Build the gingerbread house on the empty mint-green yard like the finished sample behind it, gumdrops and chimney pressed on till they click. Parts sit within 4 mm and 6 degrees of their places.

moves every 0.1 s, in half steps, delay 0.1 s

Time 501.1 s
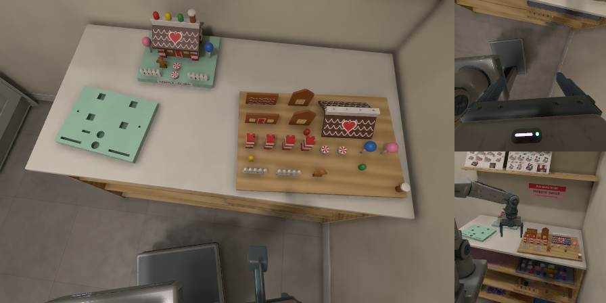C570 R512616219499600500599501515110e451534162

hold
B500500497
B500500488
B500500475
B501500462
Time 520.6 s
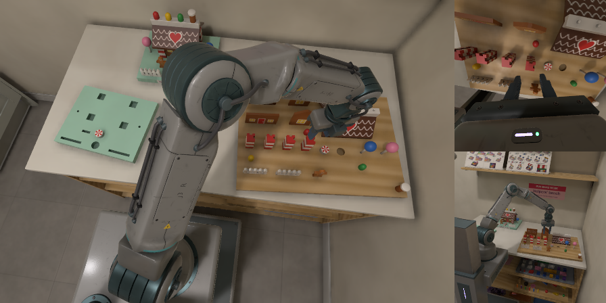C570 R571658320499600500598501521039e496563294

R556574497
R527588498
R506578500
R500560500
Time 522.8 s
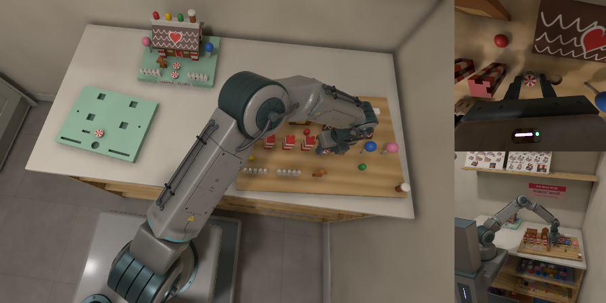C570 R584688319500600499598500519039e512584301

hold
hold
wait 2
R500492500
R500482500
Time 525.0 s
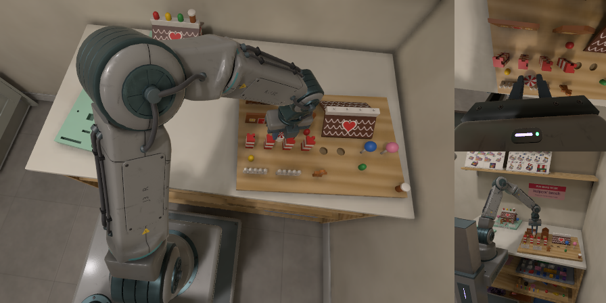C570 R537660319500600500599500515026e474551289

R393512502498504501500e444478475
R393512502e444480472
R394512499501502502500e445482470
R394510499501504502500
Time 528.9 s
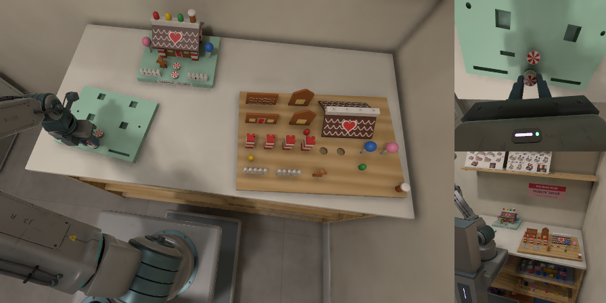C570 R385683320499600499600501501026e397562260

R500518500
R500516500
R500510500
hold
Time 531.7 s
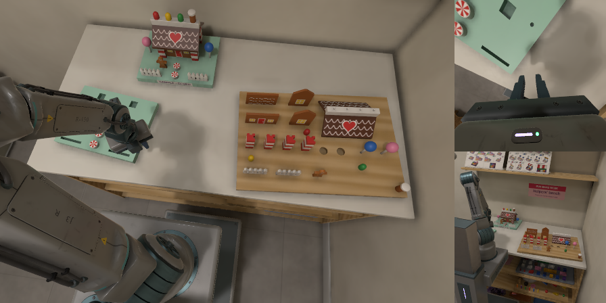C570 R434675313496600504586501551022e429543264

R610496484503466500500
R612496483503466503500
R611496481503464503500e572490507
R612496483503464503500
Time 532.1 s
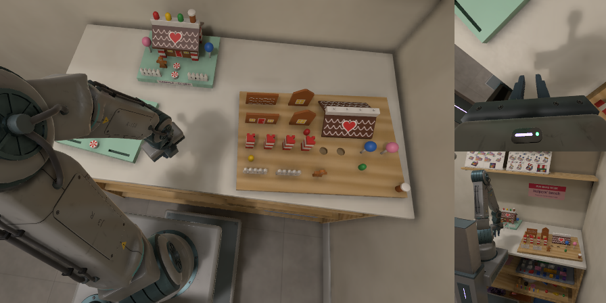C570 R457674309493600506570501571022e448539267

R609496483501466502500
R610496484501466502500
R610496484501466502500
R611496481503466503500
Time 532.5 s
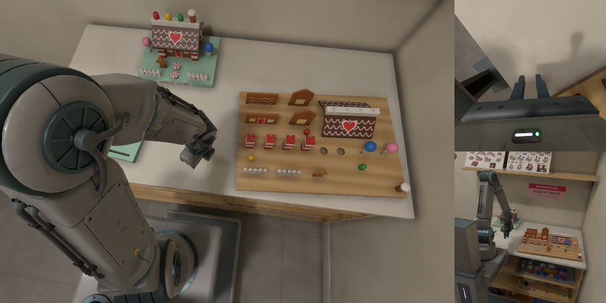C570 R481673306489599505550501587022e462538268

R611496481503464503500
R611496481500466503500e553514518
R609498483500466503500e551518522
R603500482500466503500e554520520
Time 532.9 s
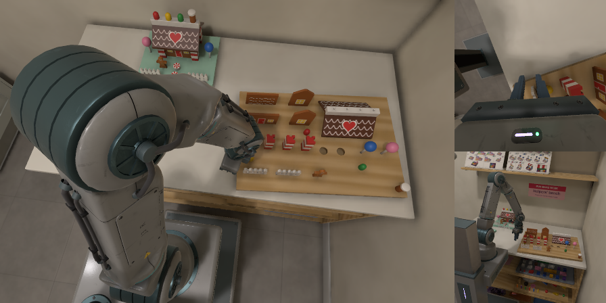C570 R504672302485599504526501596022e475540270

R598502482500468503500e554522517
R578504486501476502500e546520516
R555508490501482502500
R527512495
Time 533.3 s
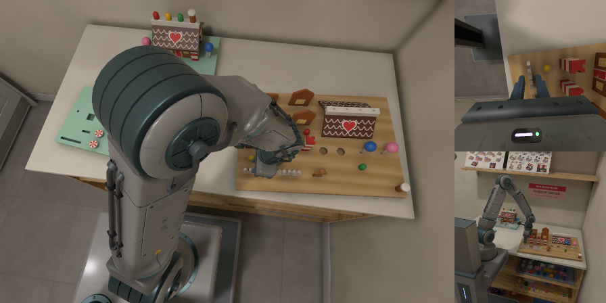C570 R523673299482598501506500600022e486544274

R507512499
R498508501
R498504501
R500502500500500500500
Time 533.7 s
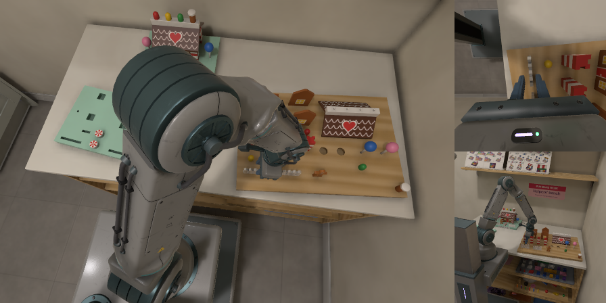C570 R525675298482598501503500600022e490546276

hold
hold
R497512500
R494526500e523510502
R493538501e534516503
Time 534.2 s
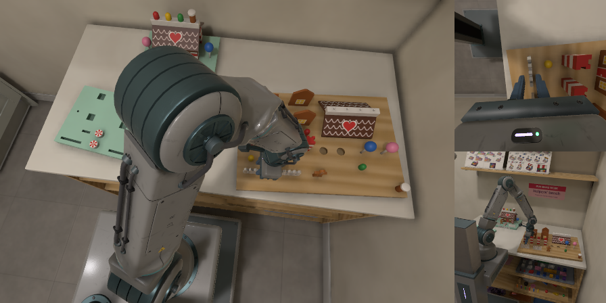C570 R525676298482598501503500600022e490547276

R492542499e535518504
R492538499e531518505
R494528500e524514503
R497516500e518508500
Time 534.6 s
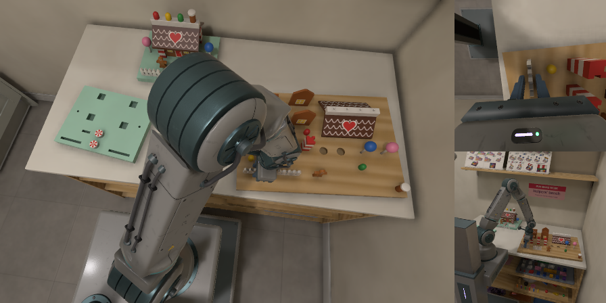C570 R523684298482598500503500600022e497550277

R498506501e512504495
Re506502498
hold
R500500500500498500478
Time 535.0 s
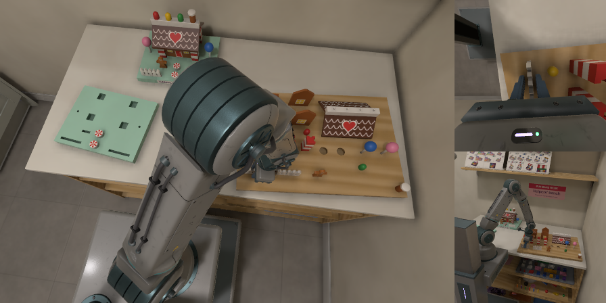C570 R523686298482598500503500600022e500551277

hold
hold
hold
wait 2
R500492500
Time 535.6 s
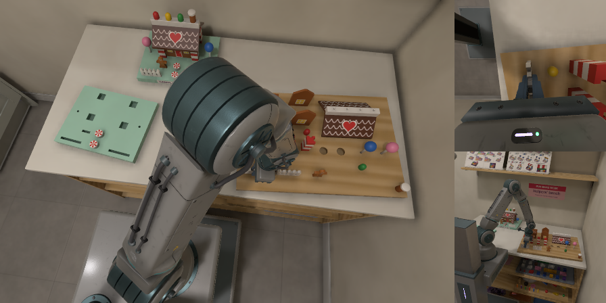C570 R523686299482598500502500600008e500551277

R500482500
R500470500
R496460501
R473458505498502501500
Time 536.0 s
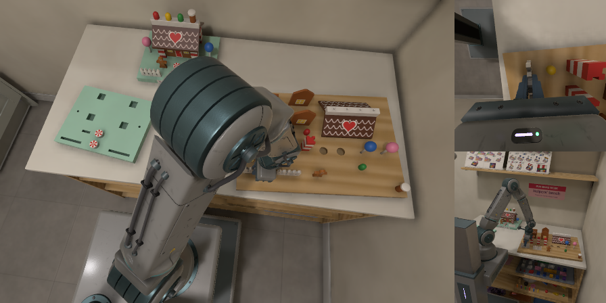C570 R523682298482598500502500600008e498549275

R444460509
R417470514500504500500
R401480517
R392490519500504500500
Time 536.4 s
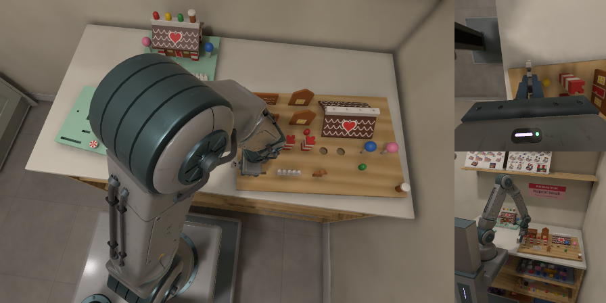C570 R509674301482598500505500600008e488543270

R389494519500504500500
R391496517501506502500
R391498517
R392500519500504500500
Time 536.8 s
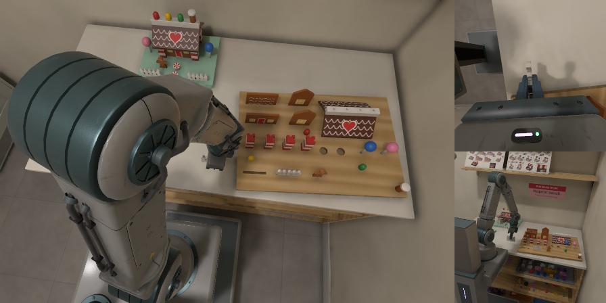C570 R486673304483598501508500600008e477539268

R391500517498504501500
R391500517500504503500e450498501
R391498517501504502500e449500502
R391498517500504500500
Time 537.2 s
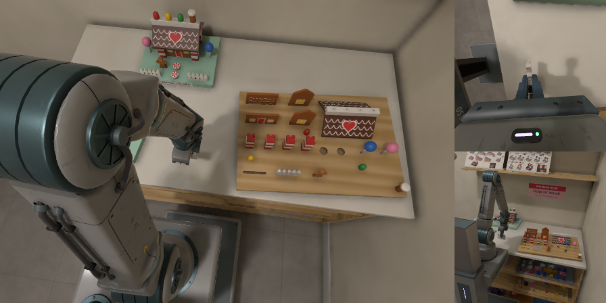C570 R463674308482598501511501599008e467538268

R392500519500504500500
R392500519501504502500
R391498517501504502500
R391498517500504500500
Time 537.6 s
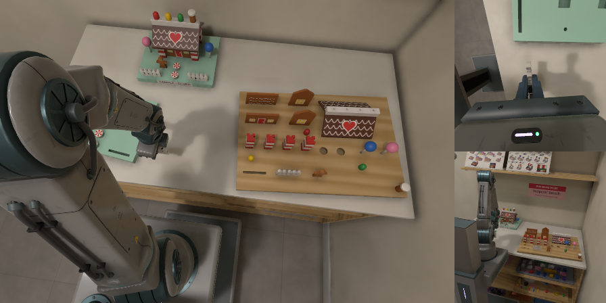C570 R440673312483598502514500599008e456539269

R391500517500504500500
R391500517501504502500
R392500516501504502500
R392500519500504500500
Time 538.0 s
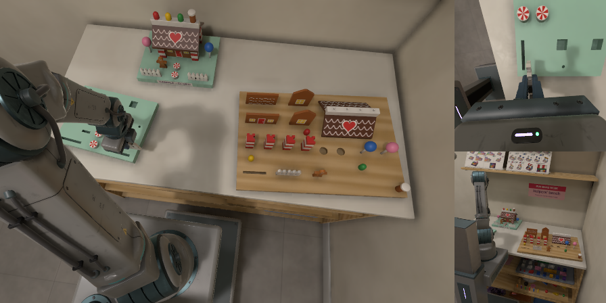C570 R416673316483598503517500599008e445541271

R392500519500504500500e433522502
R394500518500504500500e433524499
R392500516501506502500e436526500
R391502517e438528501
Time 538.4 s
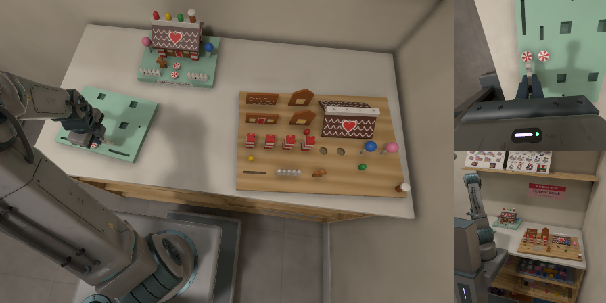C570 R393673319484599503520501598008e431546271

R394504518500504500500
R398508517500504500500
R405512516501504502500
R427518510
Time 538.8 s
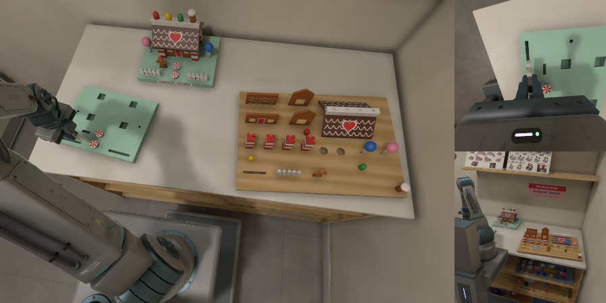C570 R371675323484599503523500597008e417553272

R451522508
R477520504498502501500
R494516502
R501508502
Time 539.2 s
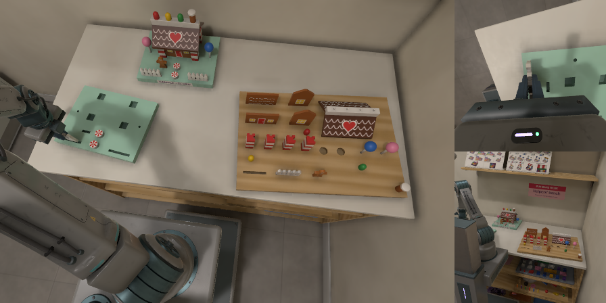C570 R362679325483599503525501597008e410559274

R503504500
hold
hold
hold
R502506499
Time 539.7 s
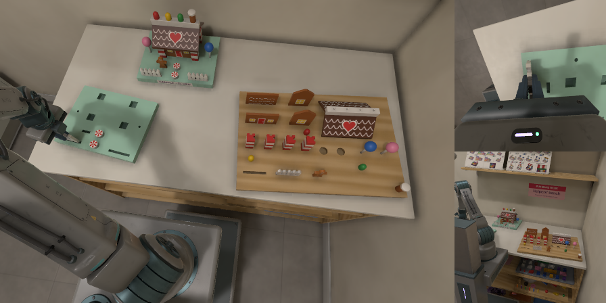C570 R362680325483599503525501597008e409560275

R502512499
R503514500
R503514500
R502518499
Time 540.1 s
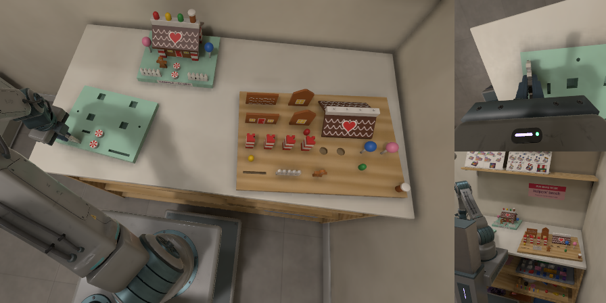C570 R362682325483599503525501597008e409561275

R502522499
R502518499
R502510499
R502504499
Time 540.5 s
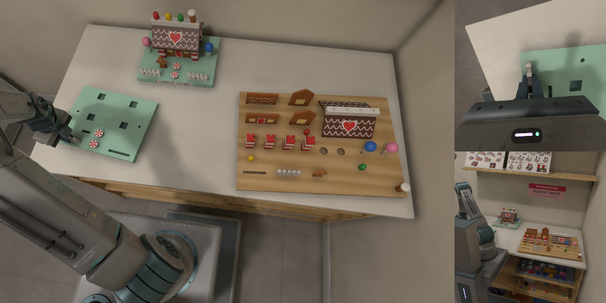C570 R362686325483598503525501597008e408563277

hold
hold
R502504499500500500514
hold
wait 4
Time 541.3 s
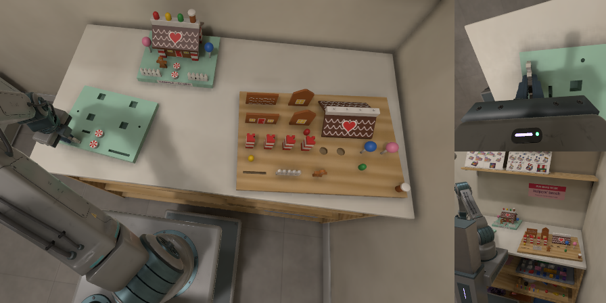C570 R362686325483599504525501597008e408563277

hold
hold
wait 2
R500490500
R503480500
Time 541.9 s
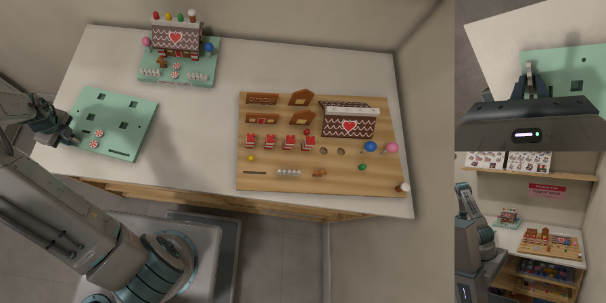C570 R362686325483599504525501597022e408563277

R507466499
R511456498e512474477
R527448495499498498500e523464472
R550446491
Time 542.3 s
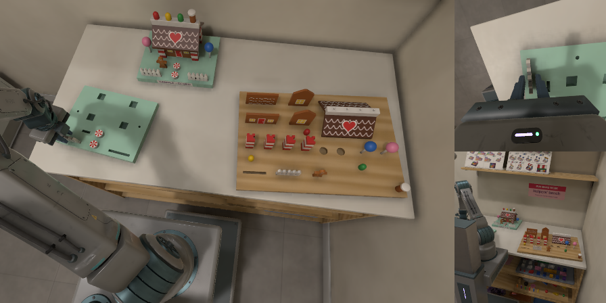C570 R364680325483598504525501597022e410559274

R579456490500498497500
R600470488500496497500
R608484484
R610490484497496497500
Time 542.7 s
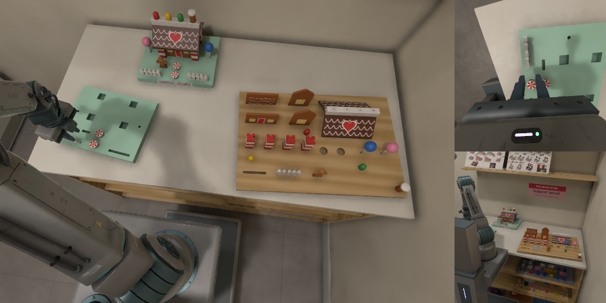C570 R379671322485599503522500597022e421549270

R610496484499496496500
R610500484499496496500
R612502486499496496500e547480491
R612502486e545482491
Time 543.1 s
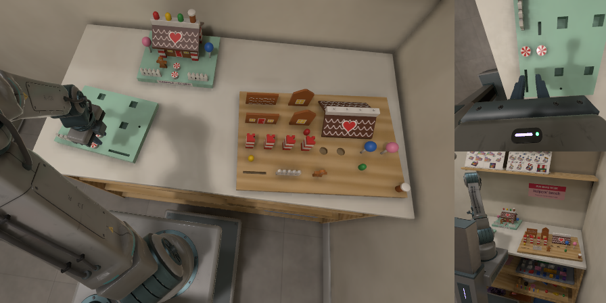C570 R402670318486599502520501598022e434543269

R610502484500498497500
R610502484499496496500
R612502486499496496500
R612500486499496496500
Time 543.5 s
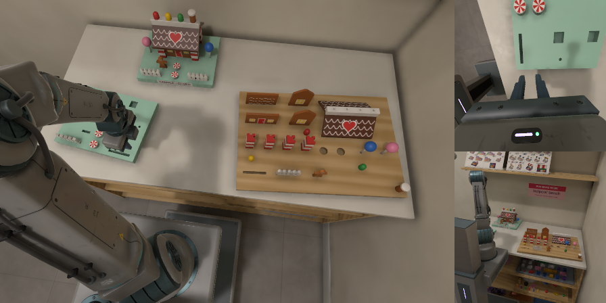C570 R426670315488599502517501598022e444539267

R612502483499496496500
R610502484499496496500
R610502484
R612502486500496497500
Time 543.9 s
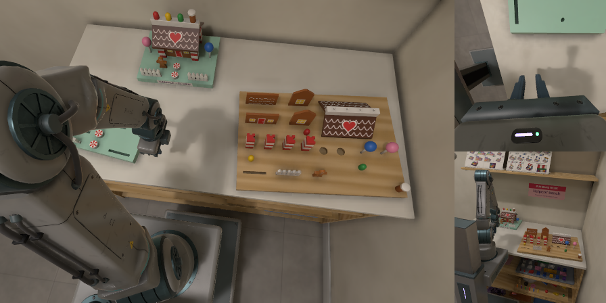C570 R450670312490600501514501599022e455537266

R612502483499496496500e533500501
R610502484499496496500e531502505
R609502485499496496500
R612502486
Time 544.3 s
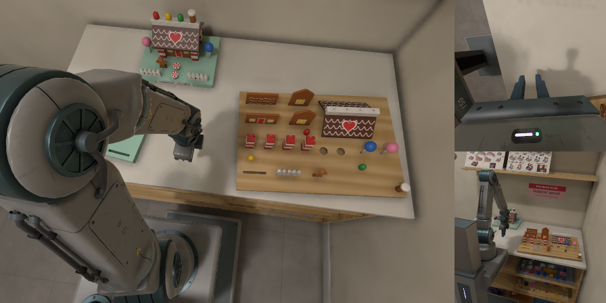C570 R473671308492600500512501599022e463537266

R613502484500496497500
R612502483500496494500
R610502484500496494500
R610502484
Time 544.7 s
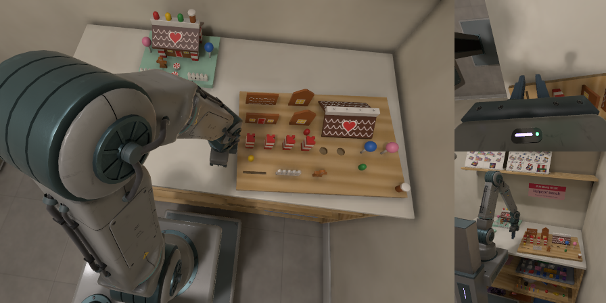C570 R497671305494600500509500600022e473539268

R610502484500496497500e544516517
R610502484499496496500
R609502485499496496500
R612504486
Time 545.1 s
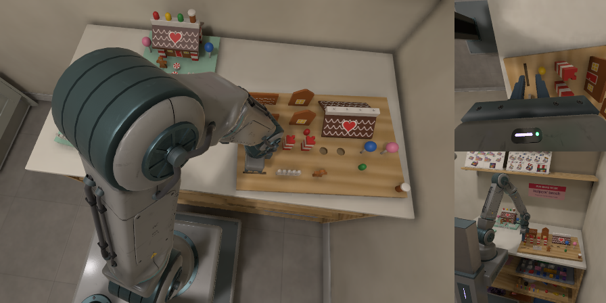C570 R521672302496600500506500600022e483542271

R608504484500496497500
R599506486500496494500
R577508489
R554512493
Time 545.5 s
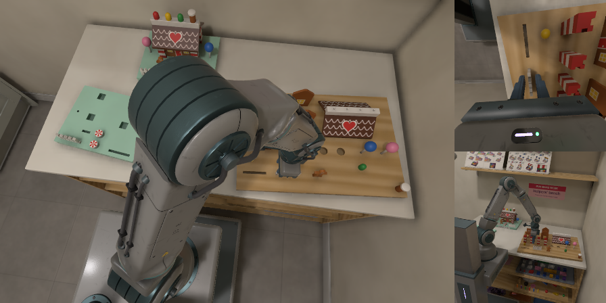C570 R543672299499600500504500600022e495547273

R529514496e516514513
R509512498
R498508501
R500504500
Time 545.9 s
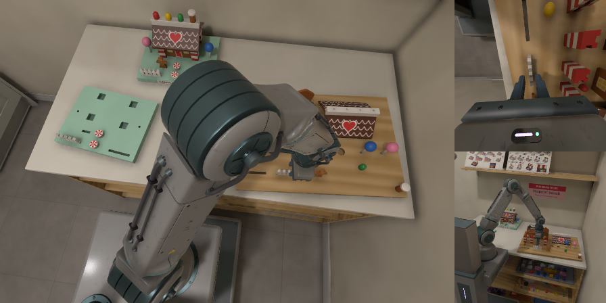C570 R551675298499600500503500600022e500550275

hold
hold
hold
R500512500500498500500e510506499
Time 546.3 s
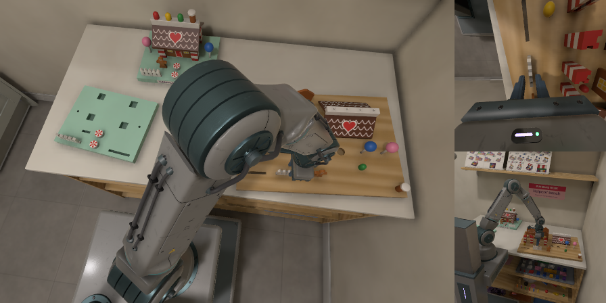C570 R551676298499600500503500600022e500550275

R500526500e523512499
R500538500498500501500e528518505
R500542500e529520506
R500536500e527518503
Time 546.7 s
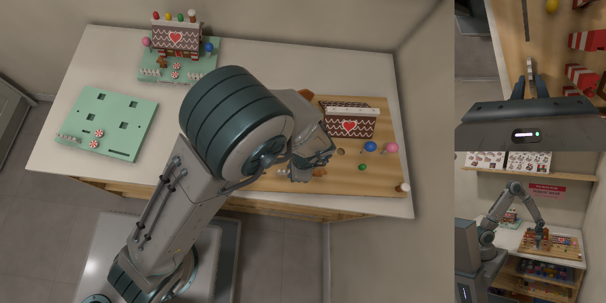C570 R551682298499600499503501600022e504552276

R500528500e521512500
R500516500
hold
R500502500
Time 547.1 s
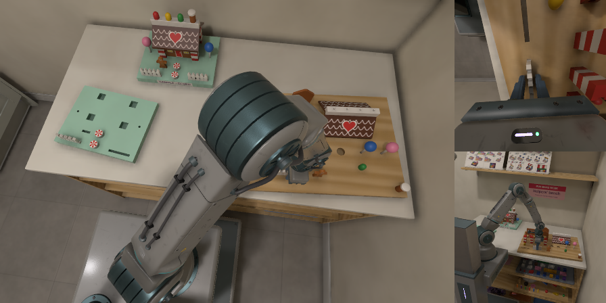C570 R551687298499600499503501600022e508556276

R500500500500500500478
hold
hold
hold
hold
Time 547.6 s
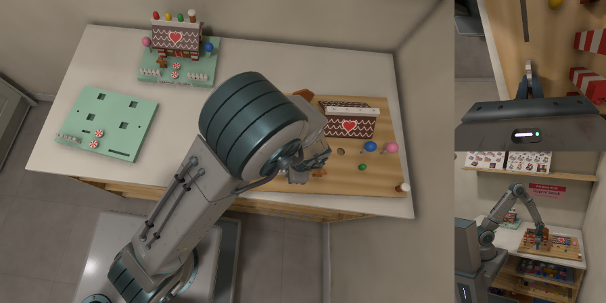C570 R551687298499600499503501600007e508556276

hold
R499492498
R499482498
R500470500
R494460500
R470456505
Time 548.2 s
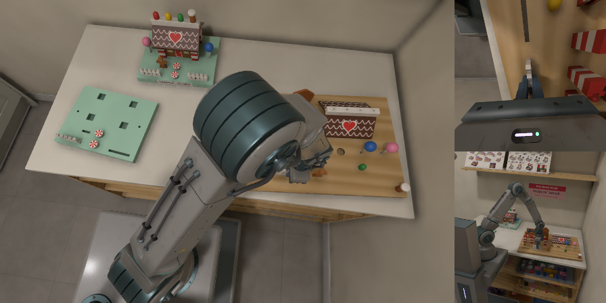C570 R551684298499600499503501600008e507554275

R440460507500502500500
R413472509500504500500
R397484512500506500500
R390492513500506500500
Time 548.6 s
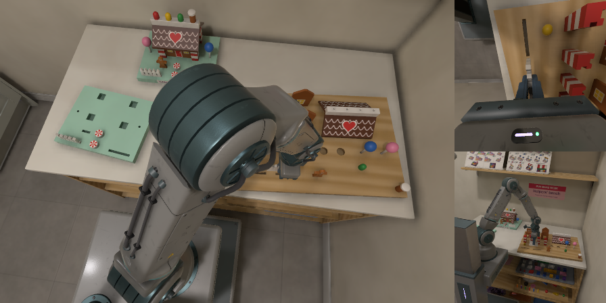C570 R540675299499600500504500600007e496546272

R387498513500504500500
R386500511500504500500
R389502512498504501500e439486500
R389502512500506500500e439488500
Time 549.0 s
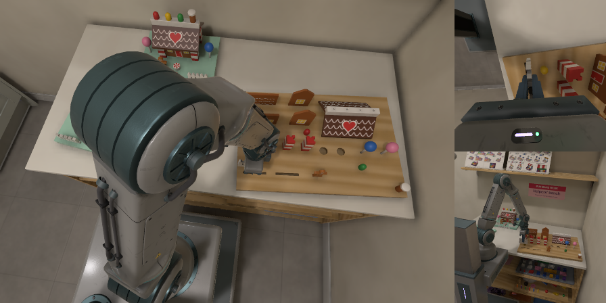C570 R516675301500600499508501600007e483541270

R387502513e442488497
R387500513501504502500e446490496
R388502514500504503500e446494496
R390502513498506501500e446496496
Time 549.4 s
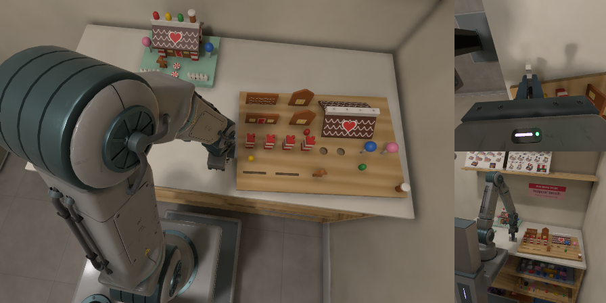C570 R492675304500600500511500599007e470539270

R389502512500506500500e445498497
R387500513501504502500
R387502513501504502500
R387502513500506500500
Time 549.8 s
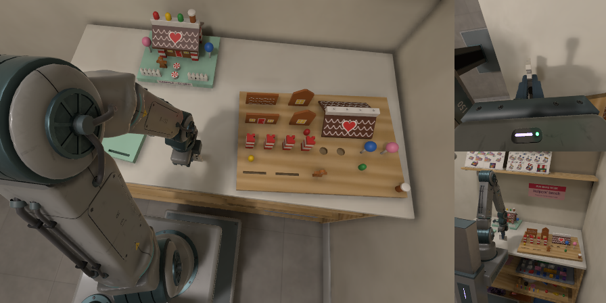C570 R468676307500600499515501599007e458539269

R387502513500506500500
R389502512
R389502512500504503500
R389502512500506503500
